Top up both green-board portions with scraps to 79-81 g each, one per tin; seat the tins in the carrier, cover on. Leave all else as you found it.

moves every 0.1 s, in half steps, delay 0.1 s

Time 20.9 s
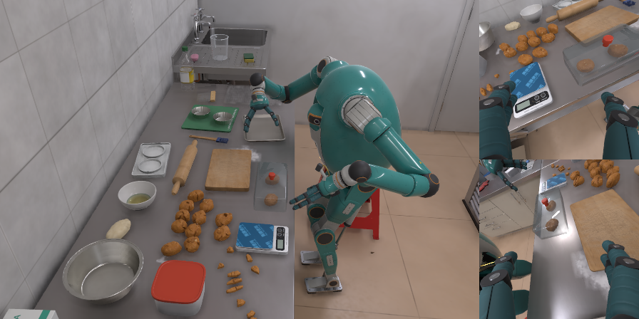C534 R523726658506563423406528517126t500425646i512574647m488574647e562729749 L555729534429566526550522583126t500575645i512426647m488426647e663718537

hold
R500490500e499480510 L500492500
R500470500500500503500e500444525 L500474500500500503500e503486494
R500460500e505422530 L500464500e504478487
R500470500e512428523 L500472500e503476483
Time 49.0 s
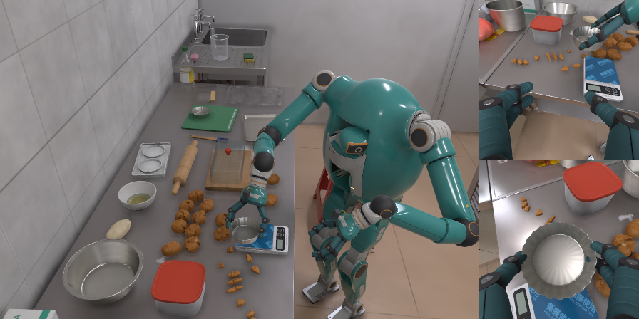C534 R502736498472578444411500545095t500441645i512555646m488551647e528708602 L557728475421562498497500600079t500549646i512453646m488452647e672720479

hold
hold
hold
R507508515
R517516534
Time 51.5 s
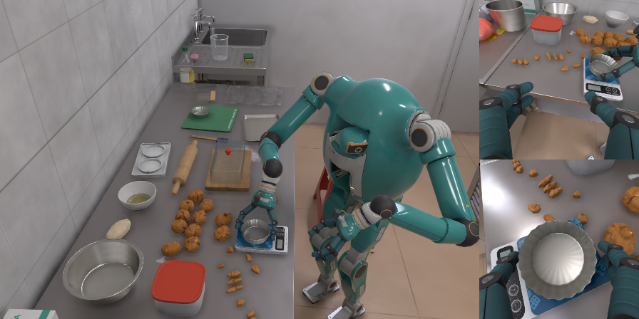C534 R512755517472578443411500545122t500431645i512567647m488573646e532725623 L557728475421562498497500600079t500549646i512453646m488452647e672720479

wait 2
Rt500501500
hold
R500496500
R501478501e490488499
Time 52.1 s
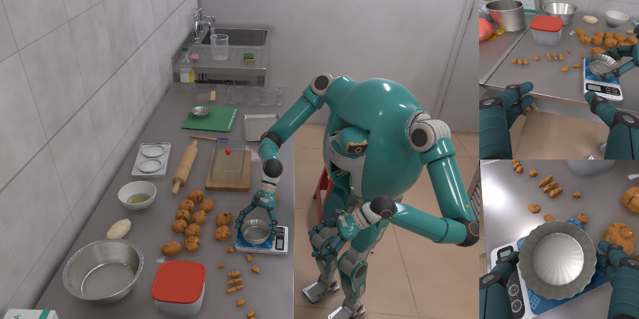C534 R512754517472578443411500545118t500432645i512567647m488567646e532725623 L557728475421562498497500600079t500549646i512453646m488452647e672720479

R503460508t500499500i500501500m500501500
R512460534499500501500
R522476561
R525502572496500501500
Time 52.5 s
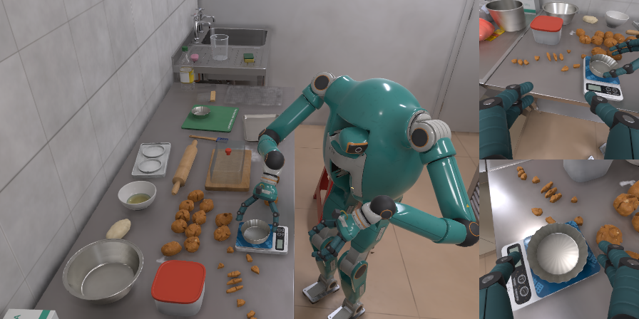C534 R514747524471577443411500545120t500431645i512568646m488568646e530724628 L557728474421562498497500600079t500549646i512453646m488452647e672720479

R522524566496500501500
R513538541e515520551
R504540513e510512524
R501536501500500500500e510510510
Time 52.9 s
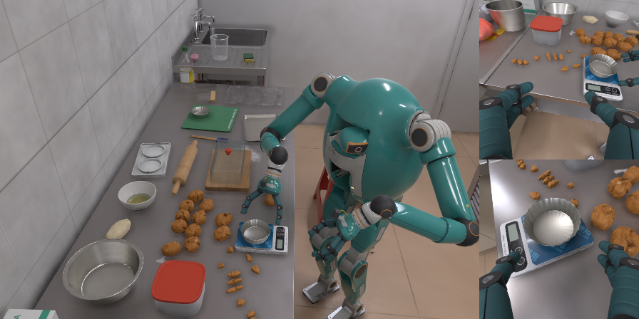C534 R518754533471575441411500545120t500431645i512568646m488568646e533729639 L557728475421562498497500600079t500549646i512453646m488452647e672720479

R500528500e509508506
R500520500e506504503
R500514500
R500510500
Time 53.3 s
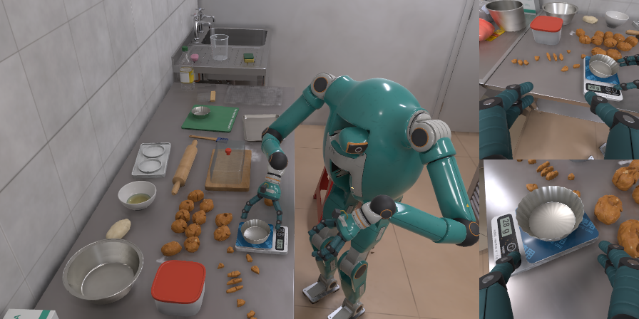C534 R518758533471575441411500545120t500431645i512568646m488568646e534730640 L557728475421562498497500600079t500549646i512453646m488452647e672720479

R500510500
R500510500
R500506500
R500488500t500500501
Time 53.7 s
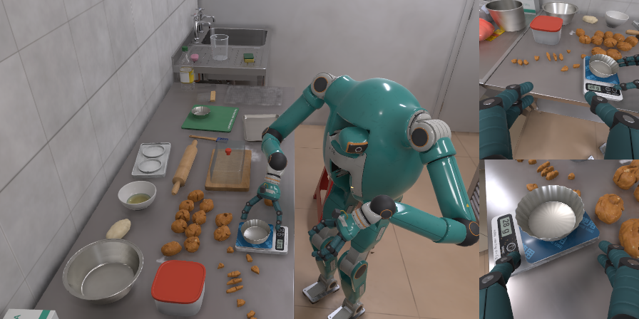C534 R517758533472575440411502545121t500430645i512568646m488568646e535730641 L557728475422562498497500600079t500549646i512453646m488452647e672720479

R501464499
R506440486
R510432467
R517434449e481474431
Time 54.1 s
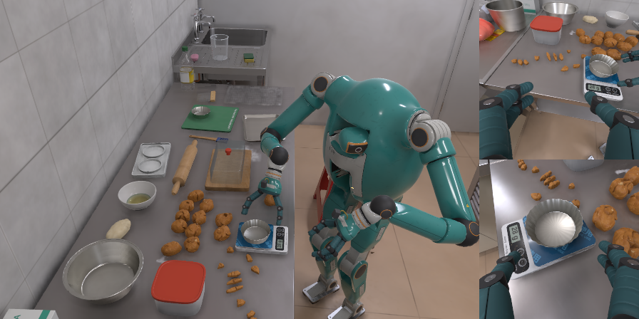C534 R519747530471575441411500545121t500430646i512568646m488568646e532728635 L557728475421562498497500600079t500549646i512453646m488452647e672720479

R519440438e487470422
R516454446e494476435
R511466463
R506488483
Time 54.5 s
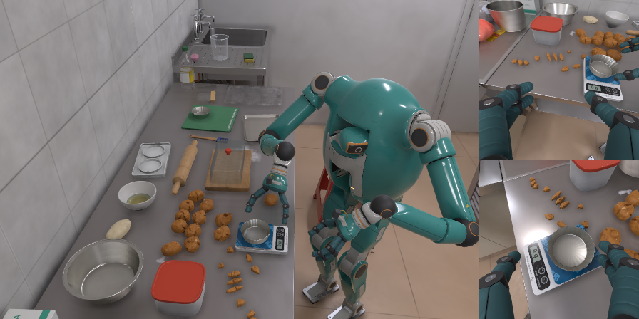C534 R522737519471576441411500545121t500430646i512568646m488568646e530722621 L557728474422562498497500600079t500549646i512453646m488452647e672720479

R501494496
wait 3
Rt500499499i500501500m500501500
Rt500497500i500503501m500503501
Rt500495499i500505500m500504500
Rt500495500i500504500m500504500
hold
Ri500501500
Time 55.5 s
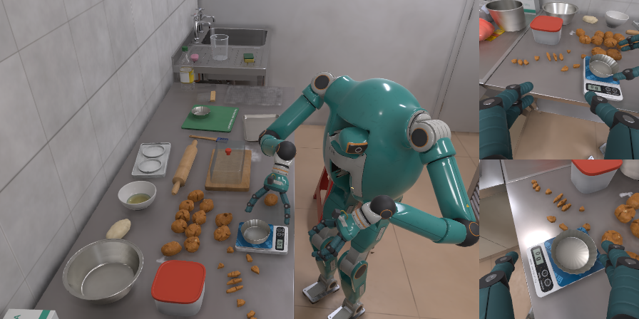C534 R522736518471575441411500545126t500425645i512573646m488573646e530722620 L557728475421562498497500600079t500549646i512453646m488452647e672720479

hold
hold
R502498521499496501500t500505500i500495500m500495500
R502496547494492503500t500512500i500488500m500487500
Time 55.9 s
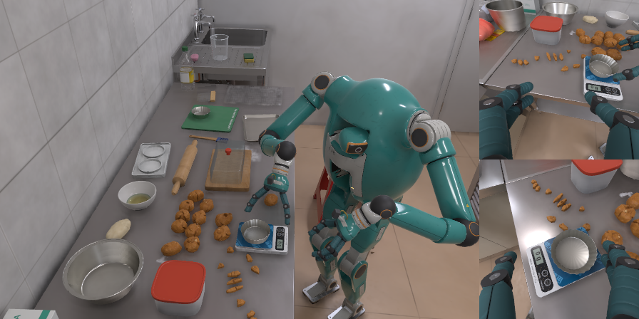C534 R522736520471575441410500544126t500425646i512573647m488573646e529722622 L557728474421562498497500600079t500549646i512453646m488452647e672720479

R502494572490490504500t500512500i500488500
R504492590492486503500t500510500i500489500m500488500e492510608
R508492598500484500500t500507500i500489500m500488500e485492603
R511492597511484497500t500506500i500488500m500488500
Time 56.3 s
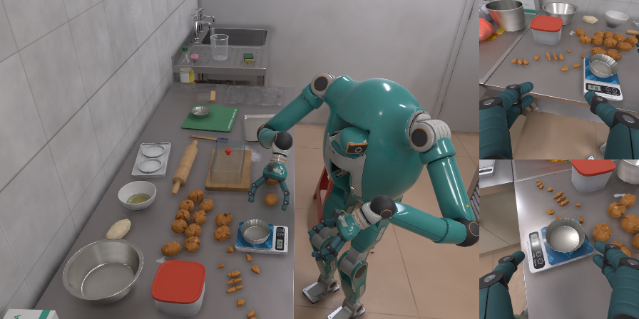C534 R524734538476572435406500535102t500439646i512558647m488557647e528724643 L557728475421562498497500600079t500549646i512453646m488452647e672720479

R514492595523486494500t500506500i500489500m500488500
R515496590530486493500t500506499i500489498m500488496
R513506580535488493500t500507499i500489495m500495500
R510516566535490493500t500508500i500495499m500494496
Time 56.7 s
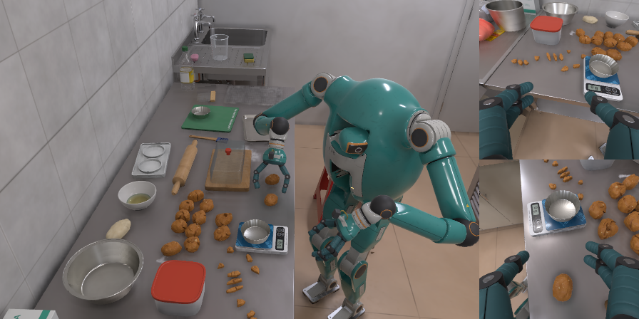C534 R527734558485584448403498525080t500446646i512544645m488543645e524717654 L557728475421562498497500600079t500549646i512453646m488452647e672720479

R506524554534490491500t500509499i500496497
R505528544534492491500t500510496
R503530537534494491500t500500501i500496498m500498500
R503530531532494493500t500499501i500500499m500500499e482474487
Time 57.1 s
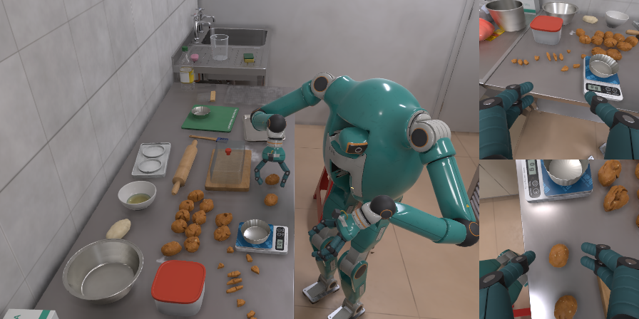C534 R529740569494595470402499519066t500456643i512540642m488540642e521713654 L557728475421562498497500600079t500549646i512453646m488452647e672720479

R503526523524494496500t500501500m500499500e482470493
R500518514514496497500t500509498i500498500m500497499e487478496
R501510507507498499500t500502499i500501500m500501500e493490496
Rt500501501i500499500m500499500
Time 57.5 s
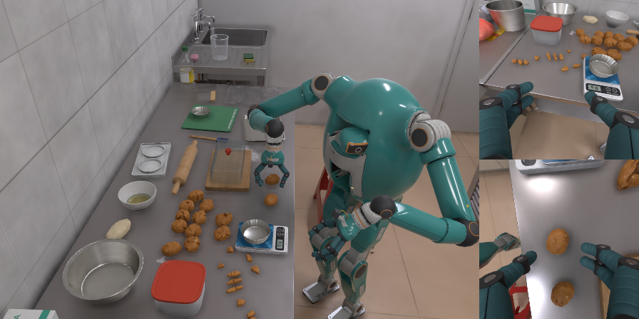C534 R529745573497598482401500515062t500459644i512539642m488539642e518709653 L557728475422562498497500600079t500549646i512453646m488452647e672720479

Rt500504500i500496499m500497499
Rt500500499i500499500m500500499
Rt500504499i500497500m500498500
Rt500506499i500496500m500496500
Rt500499497i500503500m500503501
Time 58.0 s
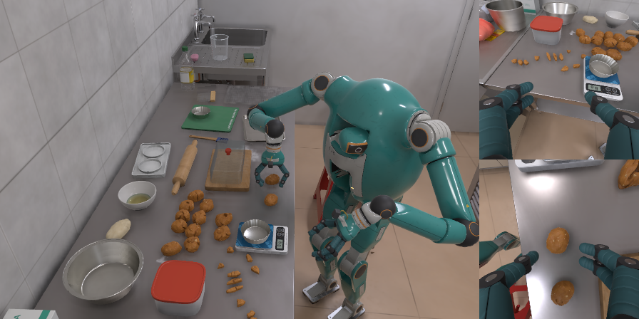C534 R529744573497598482401500515060t500460644i512537642m488538641e518709653 L557728475421562498497500600079t500549646i512453646m488452647e672720479

hold
R499502499
R501520493t500497500
R501540487
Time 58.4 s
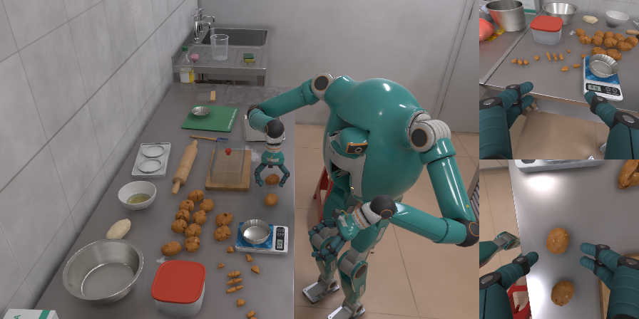C534 R529745573497598482401500515063t500459641i512540642m488540642e518709653 L557728475421562498497500600079t500549646i512453646m488452647e672720479

R501558487
R501564490
R500554494
R499538499500500500500
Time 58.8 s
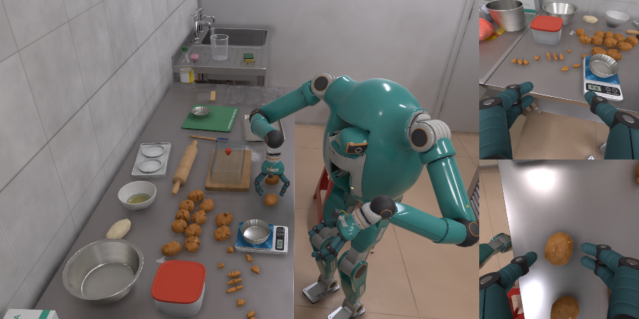C534 R530758570497598483401500515065t500458642i512540642m488540642e522715653 L557728475422562498497500600079t500549646i512453646m488452647e672720479

R500528500
R500522500
R500512500
hold
